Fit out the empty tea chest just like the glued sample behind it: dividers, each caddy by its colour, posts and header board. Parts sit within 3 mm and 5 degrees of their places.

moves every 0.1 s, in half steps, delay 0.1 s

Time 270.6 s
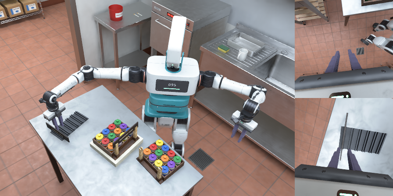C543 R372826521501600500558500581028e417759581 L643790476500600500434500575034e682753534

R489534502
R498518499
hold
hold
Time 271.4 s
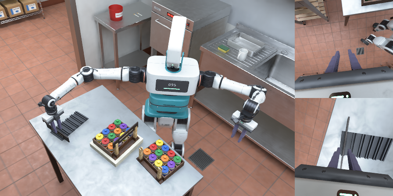C543 R369835522500600500558500581028e417760579 L643790476500600500434500575034e682753534

R502528497
R501524498
R500520500498500499472
R500512500
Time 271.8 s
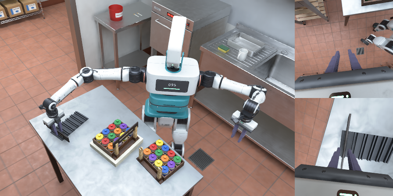C543 R369840521500600500558500581028e417760578 L643790476500600500434500575034e682753534

R500504500500500500500
hold
hold
hold
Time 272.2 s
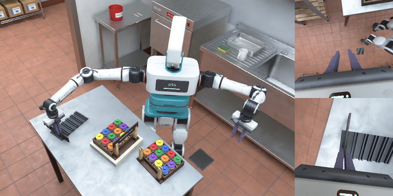C543 R369841521500600500558500581005e417760578 L643790476500600500434500575034e682753534

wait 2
R500484500
R500466500
R500444500
R501424498
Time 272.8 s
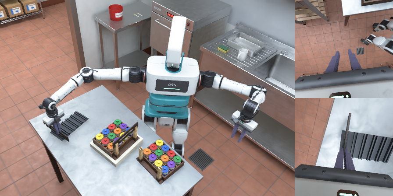C543 R369838521500600500558500581005e417760578 L643790476500600500434500575034e682753534

R510406492
R523396484
R545404470502502501500
R567422454503504499500
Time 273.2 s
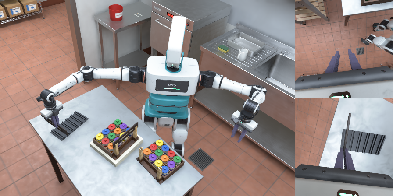C543 R371818519500600499559501581005e417758579 L643790476500600500434500575034e682753534

R585446442501504498500
R595464434501504498500
R599474432500504500500
R600476430498504499500
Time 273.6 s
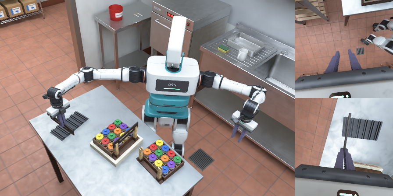C543 R388805508500600500561500579005e417757575 L643790476500600500434500575034e682753534

R599476432499506497500e510484453
R600478435e510482449
R601476436498504499500e513482441
R604478440500504500500e517482439
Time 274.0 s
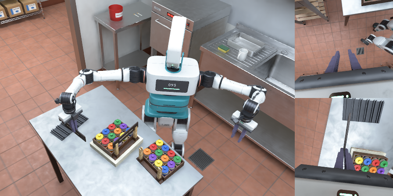C543 R410800493500600500564500577005e419754564 L643790476500600500434500575034e682753534

R604476442500506500500e520484441
R607476445498506499500e524482439
R610476449499504497500e529482440
R609474453498504499500e534480436
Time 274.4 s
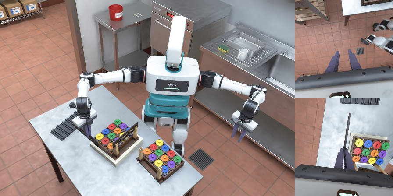C543 R433795480499600500567500574005e423750551 L643790476500600500434500575034e682753534

R611474457500504500500e539482435
R612476460500504500500e544480435
R614476464499506497500e548472440
R614476466498506499500e552462448
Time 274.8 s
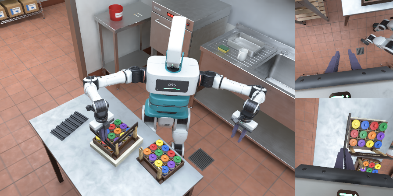C543 R457789470499600500569500572005e432746537 L643790476500600500434500575034e682753534

R616476472498504499500e557466447
R617476473498504499500e562474448
R618476476500504500500e570462453
R617476477500504500500e578458456
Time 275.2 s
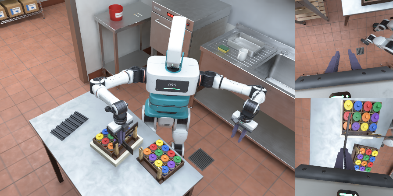C543 R483784464500600500572500569005e444739525 L643790476500600500434500575034e682753534

R618476476498506499500e581468458
R615484476e585480461
R603504480498504499500
R586528483
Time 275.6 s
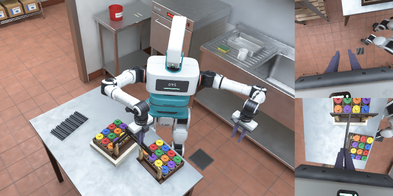C543 R508779459500600500575500567005e463731515 L643790476500600500434500575034e682753534

R562560487498502499500
R537584491
R517588497
R506578499501500498500
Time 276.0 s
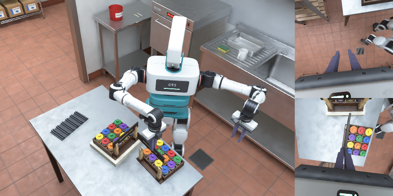C543 R522791456499600500576501565005e472736510 L644790476500600500434500575034e682753534

R500558500
R498538499
R500518500
hold
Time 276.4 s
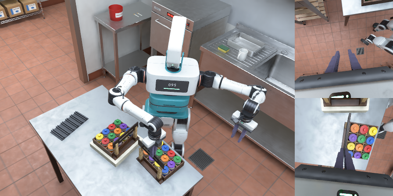C543 R523805455500600500576500565005e470742509 L643790476500600500434500575034e682753534

hold
hold
R500504500500502500500
R500508500499502502500
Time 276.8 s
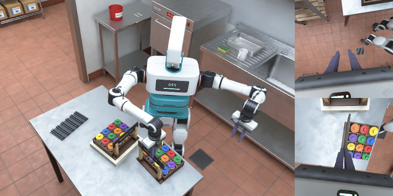C543 R523805456500600500576500565005e470743509 L643790476500600500434500575034e682753534

R500510500
R500512500
R500512500
R498512499
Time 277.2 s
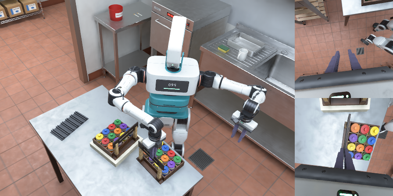C543 R523807456499600500576501565005e470743509 L643790476500600500434500575034e682753534

R500510500
R500508500
R500504500
hold
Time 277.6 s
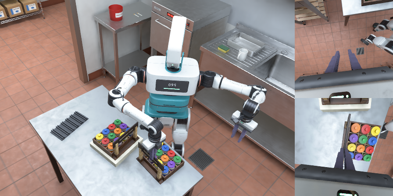C543 R523810455499600500576501564005e470744508 L643790476500600500434500575034e682753534

hold
R500510500
R500520500
R500522500
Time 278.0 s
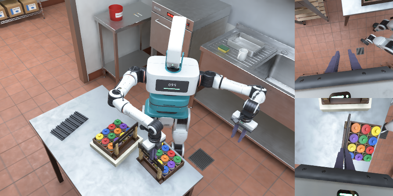C543 R523811455499600500576501565005e470745508 L643790476500600500434500575034e682753534

R500516500500500500517
R501512498
hold
hold
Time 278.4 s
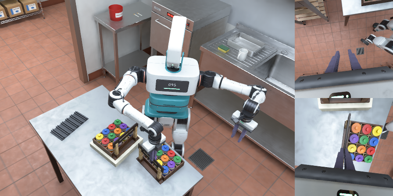C543 R523813456499600500576501564005e470746508 L644790476500600500434500575034e682753534

hold
hold
hold
R500498500
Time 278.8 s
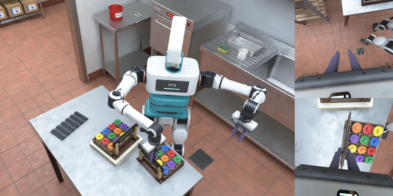C543 R523814455499600500576501565022e470747508 L643790476500600500434500575034e682753534

hold
hold
R500486500
R500468500
R500448500
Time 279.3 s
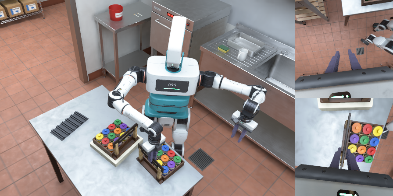C543 R523813455499600500576501564022e470746508 L643790476500600500434500575034e682753534

R502434501
R502428501
R500432500
R500448500
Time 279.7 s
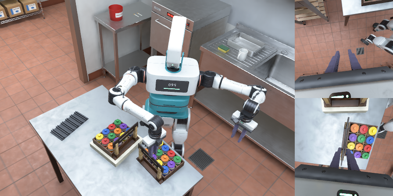C543 R523800455500600499576501564022e471740509 L643790476500600500434500575034e682753534

R500466500
R500484500
hold
hold
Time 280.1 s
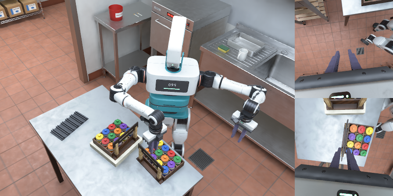C543 R523792455500600500576501565022e472737510 L643790476500600500434500575034e682753534

hold
hold
hold
R502502501
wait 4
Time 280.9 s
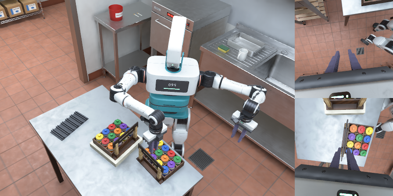C543 R523792456499600500576501565022e472737510 L643790476500600500434500575034e682753534

hold
hold
hold
hold
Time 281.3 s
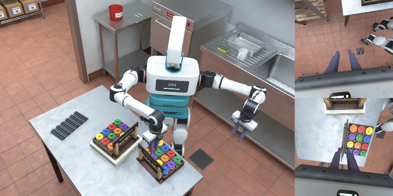C543 R523792456499600500576501565022e472737510 L643790476500600500434500575034e682753534

hold
hold
hold
hold
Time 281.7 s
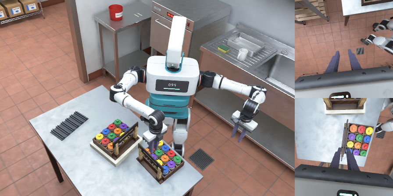C543 R523792456499600500576501565022e472737510 L643790476500600500434500575034e682753534

done
